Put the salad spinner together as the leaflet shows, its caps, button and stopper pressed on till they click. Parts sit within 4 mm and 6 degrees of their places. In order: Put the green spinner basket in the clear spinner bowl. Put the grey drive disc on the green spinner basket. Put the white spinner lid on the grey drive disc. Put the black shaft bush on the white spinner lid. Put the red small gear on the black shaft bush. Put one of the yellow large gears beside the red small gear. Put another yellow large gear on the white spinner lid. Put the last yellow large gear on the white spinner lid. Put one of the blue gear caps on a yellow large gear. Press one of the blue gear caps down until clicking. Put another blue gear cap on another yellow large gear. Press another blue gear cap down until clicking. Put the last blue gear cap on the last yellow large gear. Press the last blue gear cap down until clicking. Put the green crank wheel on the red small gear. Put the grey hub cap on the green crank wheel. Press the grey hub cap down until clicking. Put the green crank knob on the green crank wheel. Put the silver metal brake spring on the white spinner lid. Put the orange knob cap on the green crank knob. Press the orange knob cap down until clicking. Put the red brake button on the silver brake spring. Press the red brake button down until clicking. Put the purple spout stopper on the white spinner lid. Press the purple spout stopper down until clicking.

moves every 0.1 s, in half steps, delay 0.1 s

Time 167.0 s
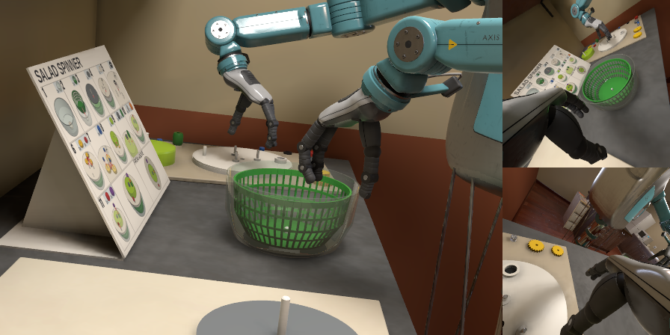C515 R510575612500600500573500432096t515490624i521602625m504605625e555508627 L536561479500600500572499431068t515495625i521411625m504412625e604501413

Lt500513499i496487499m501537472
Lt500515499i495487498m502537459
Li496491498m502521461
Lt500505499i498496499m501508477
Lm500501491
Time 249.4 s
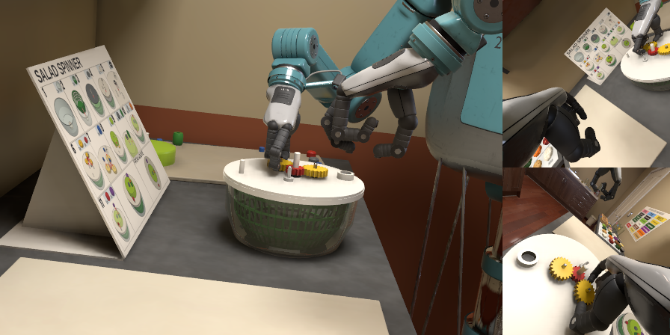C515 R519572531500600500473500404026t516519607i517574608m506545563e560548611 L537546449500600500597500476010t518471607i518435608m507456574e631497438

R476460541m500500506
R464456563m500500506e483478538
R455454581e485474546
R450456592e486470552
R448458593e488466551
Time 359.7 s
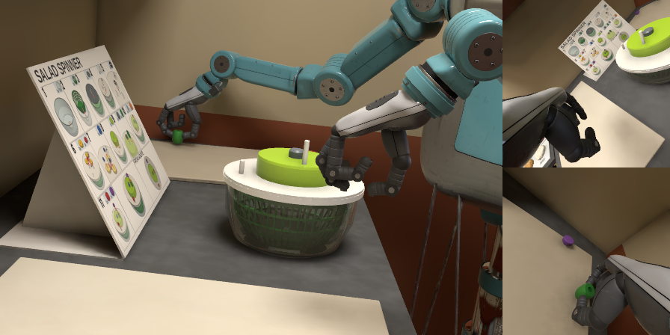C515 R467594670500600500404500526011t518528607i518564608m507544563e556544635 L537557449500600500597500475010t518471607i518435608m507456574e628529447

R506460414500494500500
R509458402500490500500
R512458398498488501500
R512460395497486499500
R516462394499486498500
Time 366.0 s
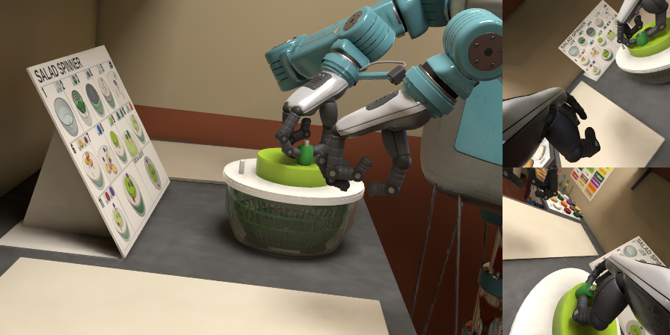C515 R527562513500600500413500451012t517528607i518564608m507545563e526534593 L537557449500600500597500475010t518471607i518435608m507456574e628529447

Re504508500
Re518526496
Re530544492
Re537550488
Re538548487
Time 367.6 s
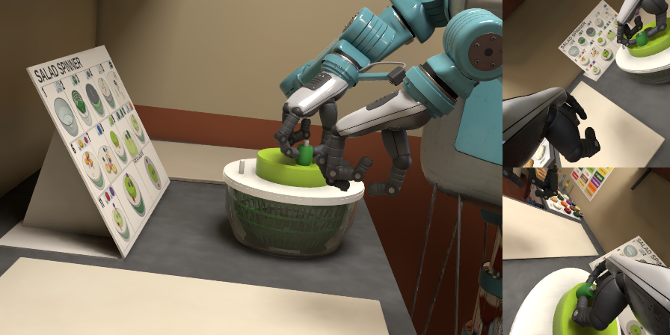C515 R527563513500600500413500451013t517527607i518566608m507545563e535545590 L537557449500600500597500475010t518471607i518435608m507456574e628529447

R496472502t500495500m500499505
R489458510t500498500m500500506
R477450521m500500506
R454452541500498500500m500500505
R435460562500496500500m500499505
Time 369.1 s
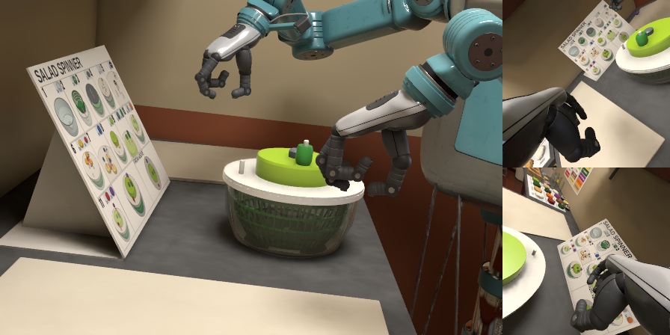C515 R493550557500600500418500443021t516522607i517572608m507544574e539523638 L537557449500600500597500475010t518471607i518435608m507456574e628529447

R485522613503494501500
R497524614500494500500
R510526614500494500500
R522528610503494501500
R534528604503494501500
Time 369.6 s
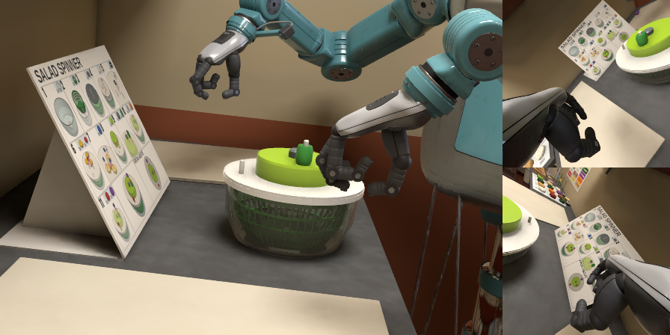C515 R489556588500600499422499438021t516522607i517572608m507544574e559533647 L537557449500600500597500475010t518471607i518435608m507456574e628529447

R545530598502494499500
R557530592502494499500
R566530588502494499500
R573530580502494499500
R580532574502494499500
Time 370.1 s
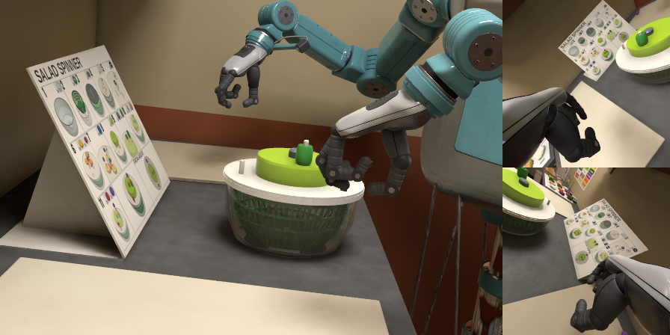C515 R502563613500600499425499434021t516522607i517572608m507544574e582540650 L537557449500600500597500475010t518471607i518435608m507456574e628529447

R583532568502494499500
R588532563502494499500
R593534556500494500500
R595534551499494498500
R597536546501494497500
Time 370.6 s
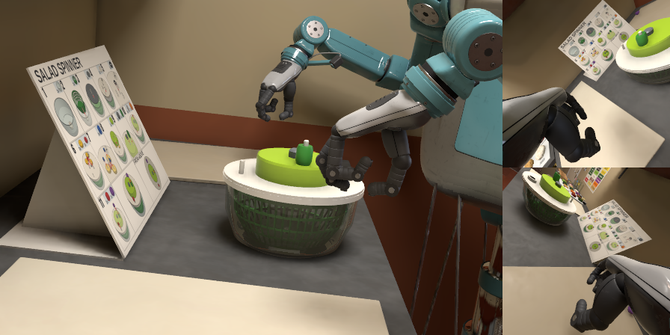C515 R524571631499600500429499430021t516522607i517572608m507544574e608541647 L537557449500600500597500475010t518471607i518435608m507456574e628529447

R597538541502494499500
R591540535500494500500
R581542527499494498500
R558540518501494497500
R536536509502494499500
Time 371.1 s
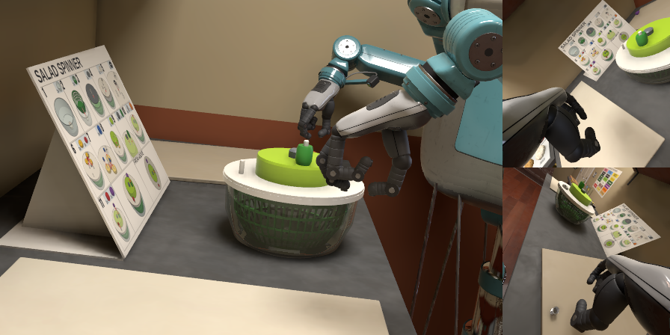C515 R546580640499600500432499427021t516522607i517572608m507544574e628539638 L537557449500600500597500475010t518471607i518435608m507456574e628529447

R516522505
hold
hold
hold
hold
R503500487495502494500t501505499i500494499
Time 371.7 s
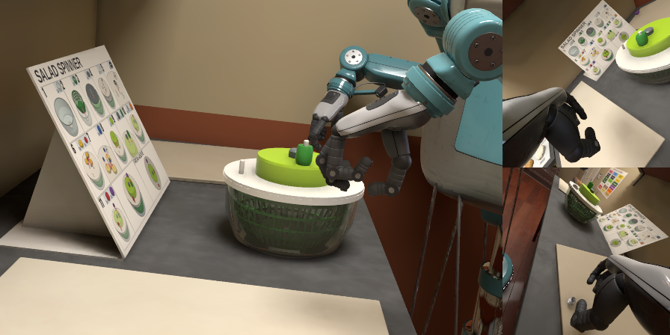C515 R553586642500600500435500424021t516522607i517572608m507544574e631539636 L537557449500600500597500475010t518471607i518435608m507456574e628529447

R509502473489504487500
R514502457486506485500
R517502445483506484500
R518502442483506484500t500499500
R517502445485506483500i501498499e507510483
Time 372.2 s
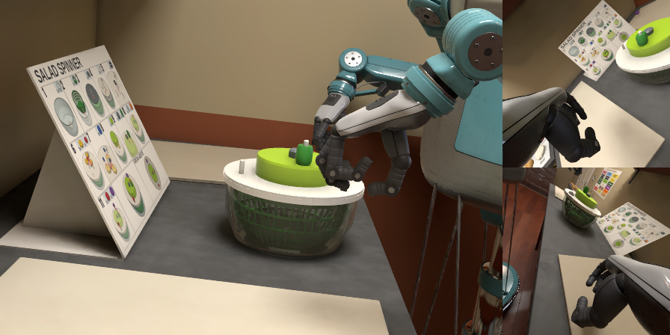C515 R556587634510599491432500427013t517527606i517566607m507544574e632539635 L537557449500600500597500475010t518471607i518435608m507456574e628529447

R514502457486506485500i500500501
R510502470487506487500i500499500
R504502485t500502499i500498499m500500499
R502500495496502497500t500500501i500499500m500500501
Rt500502500i500498500m499500500
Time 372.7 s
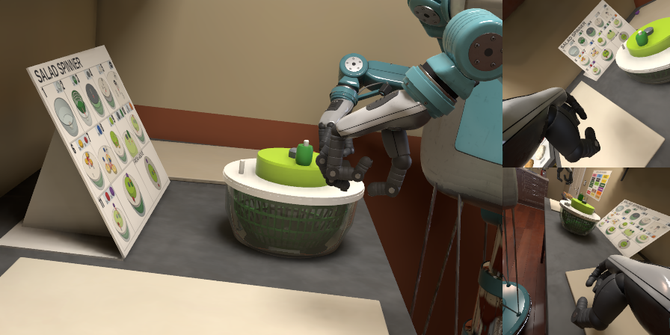C515 R559587623521596479428500430013t517526606i518565607m507544574e632541633 L537557449500600500597500475010t518471607i518435608m507456574e628529447

Rt500501501i499502501m500500501
Ri500502500
hold
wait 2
R494500487503490505500
R485498474507478510500
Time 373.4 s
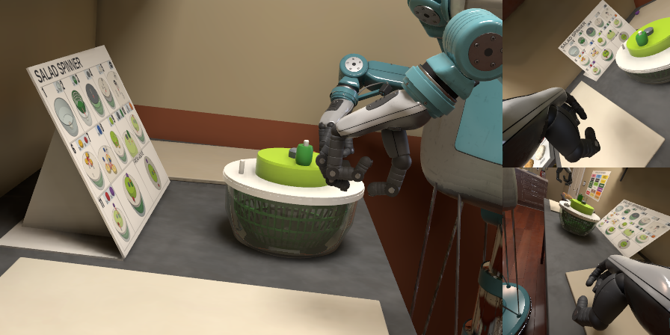C515 R560587623521595479428500431012t517528607i518566607m507544574e632541633 L537557449500600500597500475010t518471607i518435608m507456574e628529447

R478498460509472513500
R473498451510470515500
R469498442508470516500
R468498440508468516500
R470498444508470516500
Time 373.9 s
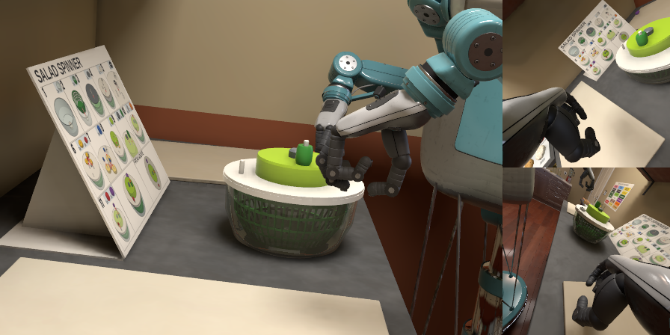C515 R554587613513599490446498416012t517528607i518566607m507544574e627544634 L537557449500600500597500475010t518471607i518435608m507456574e628529447

R472498449510470515500
R479498459509472513500
R486498471506474513500
R493500486504484507500
R498500496502494504500
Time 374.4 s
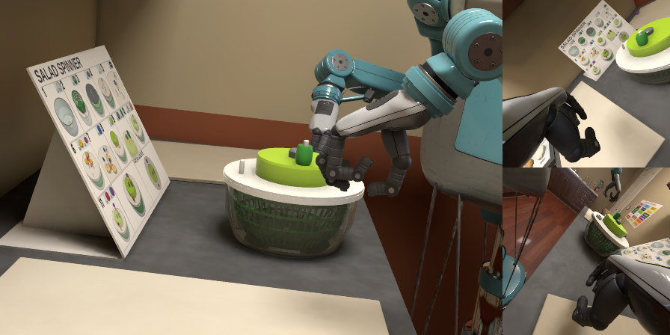C515 R547586602502600500470500405012t517528607i518566607m507544574e619547636 L537557449500600500597500475010t518471607i518435608m507456574e628529447

hold
hold
hold
R483500502e482512500
R462500505
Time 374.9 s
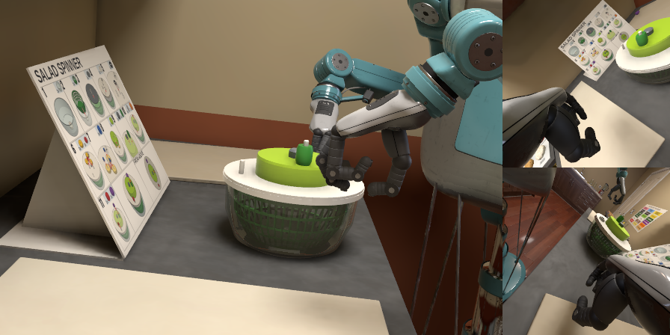C515 R547586601500600500473500404012t517528607i518566607m507544574e619547636 L537557449500600500597500475010t518471607i518435608m507456574e628529447

R437500509
R421500513
R415500513
R420500511
R439500508498500501500
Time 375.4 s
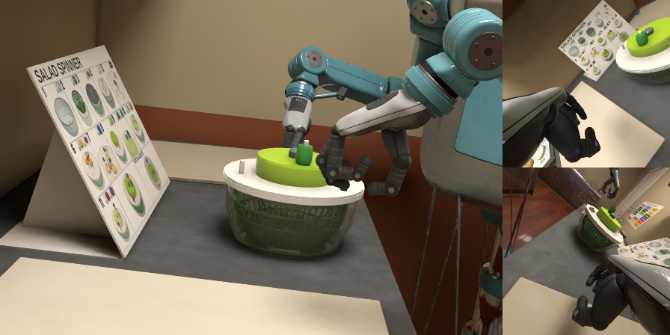C515 R533586603500600500473500404012t517528607i518566607m507544574e602551640 L537557449500600500597500475010t518471607i518435608m507456574e628529447

R458500505
R478500504
hold
R500500500
hold
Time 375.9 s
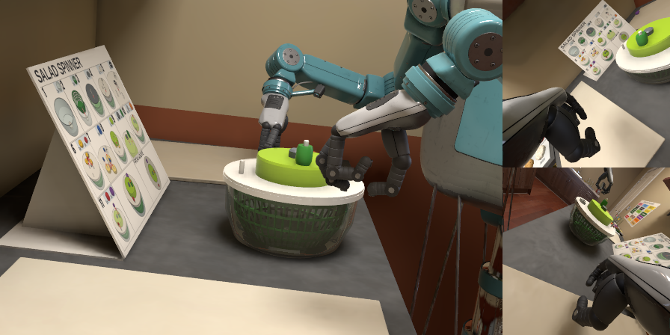C515 R521586605500600499473499404012t517528607i518566607m507544574e592551641 L537557449500600500597500475010t518471607i518435608m507456574e628529447

hold
R513500516500502500500
R527500531500504500500
R545500549500504500500
R556500563500504500500
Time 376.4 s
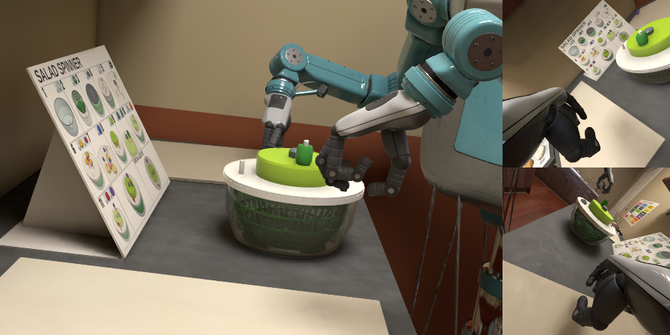C515 R522586607500600499472499404012t517528607i518566607m507544574e596550641 L537557448500600500597500475010t518471607i518435608m507456574e628529447

R562500574502504499500e570482501
R565500577502504499500
R566500579500504500500
R566502579500504500500
R562502574502504499500
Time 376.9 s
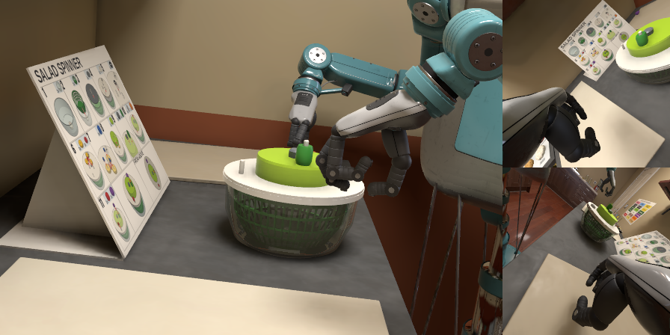C515 R539586626500600500468500405012t517528607i518566607m507544574e613545642 L537557449500600500597500475010t518471607i518435608m507456574e628529447

R556500566502504499500
R543500550500504500500
R529500535500504500500
R515500517
R505500506
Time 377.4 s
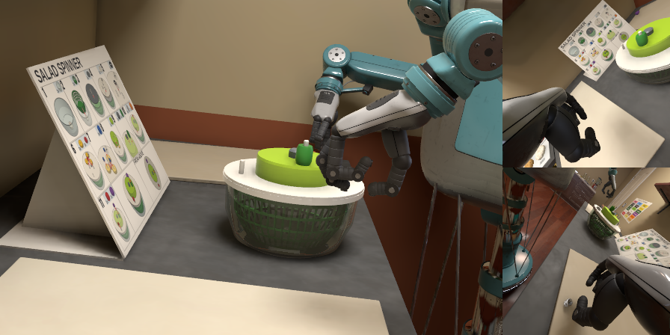C515 R552586642499600500465499407012t517528607i518566607m507544574e623539642 L537557449500600500597500475010t518471607i518435608m507456574e628529447

hold
hold
hold
R498524501
R498544501
R497550499
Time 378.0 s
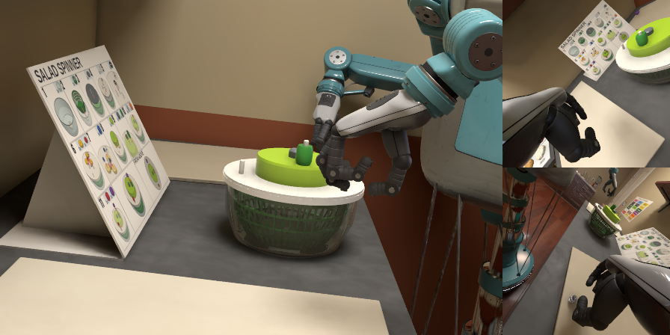C515 R553589643500600500464500407012t517528607i518566607m507544574e623540641 L537557449500600500597500475010t518471607i518435608m507456574e628529447

R498546501502500499500
R500536500
R500524500
R500512500
R500504500
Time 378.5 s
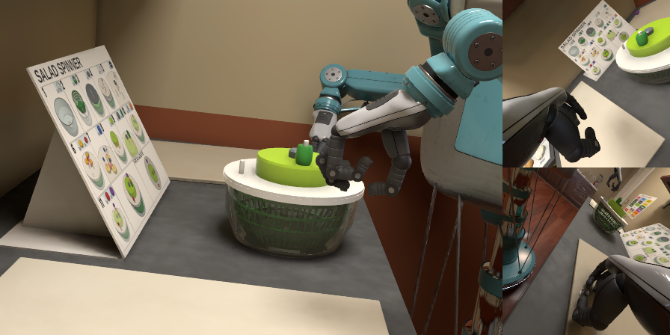C515 R552598643500600500464500407012t517528607i518566607m507544574e622543639 L537557449500600500597500475010t518471607i518435608m507456574e628529447

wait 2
Rt500505500i500495501
hold
Ri500495500
Ri501494500
Ri501494500
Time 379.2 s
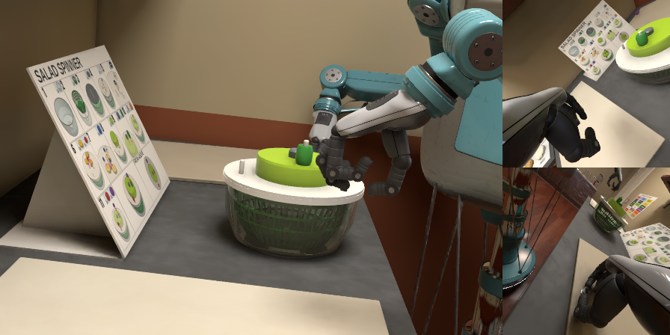C515 R552599643500600501464501407006t517532607i518562608m507544574e621543639 L537557449500600500597500475010t518471607i518435608m507456574e628529447

Rt501501500i501495500
Rt501499499i500499499
Rt500502498i500498498m500500498
Rt500504497i500496497m500500497
Rt500505497i501496497m500500497
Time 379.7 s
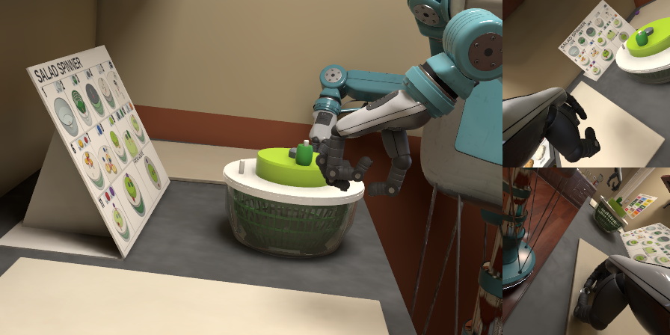C515 R552599643500600501464501407004t518532606i518557608m507544574e621543639 L537557449500600500597500475010t518471607i518435608m507456574e628529447

Rt500505498i501494497m500500497
Rm500500497
Rm500500497
Rm500500497
hold
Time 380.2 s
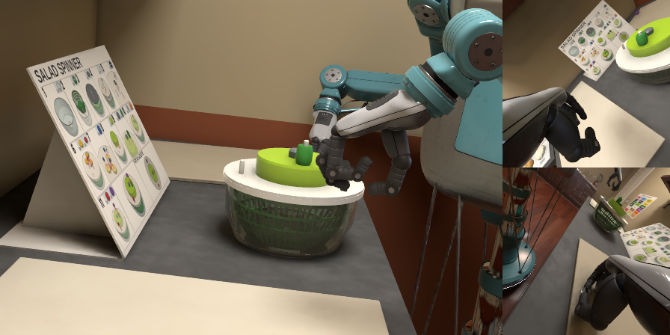C515 R552599643500600501464501407002t518534606i518558608m507544569e621543639 L537557449500600500597500475010t518471607i518435608m507456574e628529447

Rm500500497
hold
R500498500m500500497
R496488497
R491478491
R479470479m500501498
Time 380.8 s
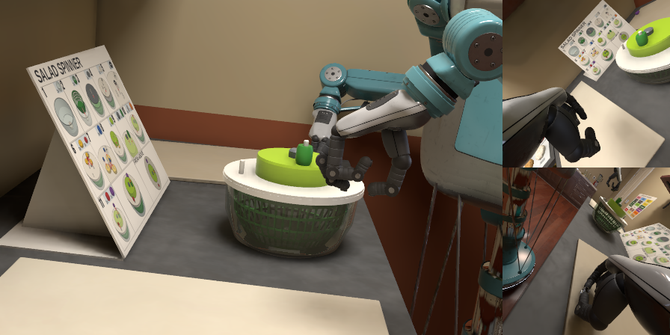C515 R552597642500600501464501407002t518534606i518558608m507544564e621543640 L537557449500600500597500475010t518471607i518435608m507456574e628529447

R465466466
R449462447500498500500e467514505
R438460430
R434460421
R436462418498498501500
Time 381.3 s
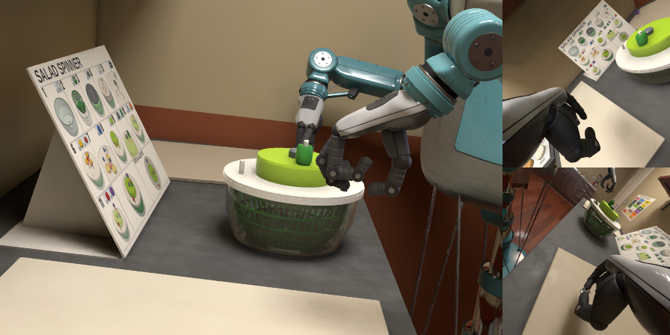C515 R542589632500600501465501406002t518534606i518558608m507545562e615545641 L537557449500600500597500475010t518471607i518435608m507456574e628529447

R440462416
R443462412
R444464411
R448466410500498500500
R452466408
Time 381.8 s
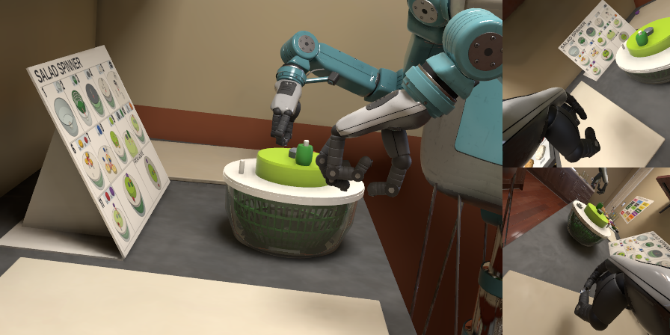C515 R526579609500600501466501406002t518534606i518558608m507545562e599548643 L537557449500600500597500475010t518471607i518435608m507456574e628529447

R453466405498498501500e414512485
R454466404e411510480
R458468403e410504476
R462470403498498501500e411498473
R464470402e410494467
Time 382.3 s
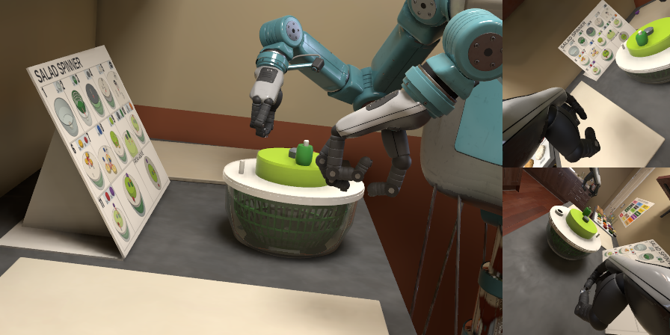C515 R513570582500600501468501405002t518534606i518558608m507545562e576550639 L537557449500600500597500475010t518471607i518435608m507456574e628529447

R468472400e412492459
R470472396500498500500e413490452
R474474394e418490443
R477476395e427492434
R480480394e436498425
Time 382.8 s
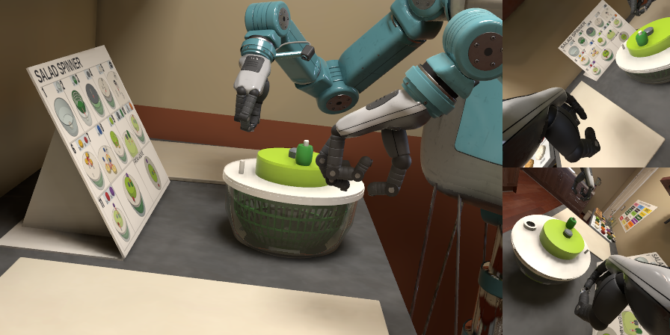C515 R506563558500600501469502405002t518534606i518558608m507545562e552548628 L537557449500600500597500475010t518471607i518435608m507456574e628529447

R486482391498498501500e444500416
R491490388e456502408
R495496391497498499500e468504409
R500508406497498499500
R504518427
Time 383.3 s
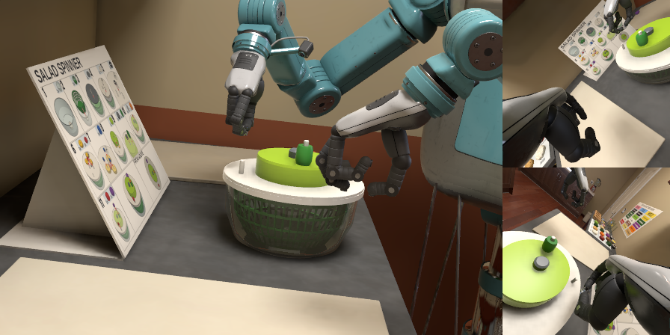C515 R502560528501600501470501405002t518534606i518558608m507545562e538547606 L537557449500600500597500475010t518471607i518435608m507456574e628529447

R504524453498498501500
R502526477
R501518493
hold
R500500500
